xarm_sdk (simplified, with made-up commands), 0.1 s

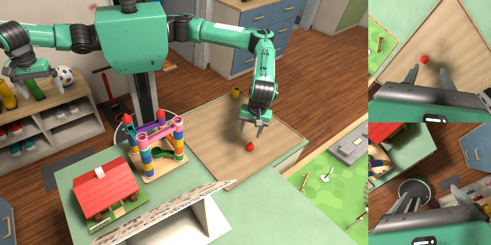R 451 -352 1071, 0 0 -100, 0 -100 0, 110. L 662 393 887, 0 0 -100, -58 -82 0, 56. Base. Camera 1192 1 1561, -68 15 -71, 23 97 -1
right.set_servo_cartesian([450.8, -351.6, 1071.3, -179.9, 0.1, 0.0])
right.set_gripper_position(850)
left.set_servo_cartesian([662.0, 393.3, 886.8, 179.8, 0.2, -35.2])
left.set_gripper_position(433)
base.move(0.0, 0.0, 0.0)

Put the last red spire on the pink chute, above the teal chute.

right.set_servo_cartesian([450.8, -351.7, 1071.2, -180.0, 0.1, 0.0])
left.set_servo_cartesian([662.0, 414.4, 855.3, 180.2, 0.1, -33.9])
